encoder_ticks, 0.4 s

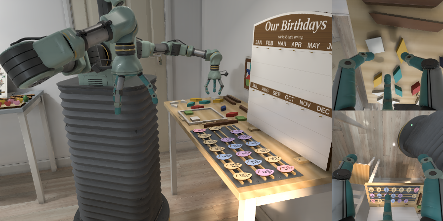R joints 99 81 -71 139 -118 135 101, 276 -352 258, 0 0 -100, 0 100 0, 142, tips 0 -82 147, 71 41 147, -71 41 147. L joints 84 72 -98 66 -113 92 -62, 446 616 64, 0 -1 -100, 88 -47 0, 69, tips 0 42 147, 37 -21 147, -36 -21 147. Torso joints 318. Base. Camera 604 -1030 468, -28 91 -31, 96 28 -4
3170,2966,1242,3632,703,3589,3201,142,0,-82,147,71,41,147,-71,41,147,3007,2870,931,2796,766,3093,1341,69,0,42,147,37,-21,147,-36,-21,147,318,0,0,2048

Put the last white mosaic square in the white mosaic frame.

3168,2968,1242,3633,703,3586,3202,142,0,-82,147,71,41,147,-71,41,147,2948,2792,924,2547,851,3048,1136,69,0,43,147,37,-21,147,-37,-21,147,319,0,0,2048
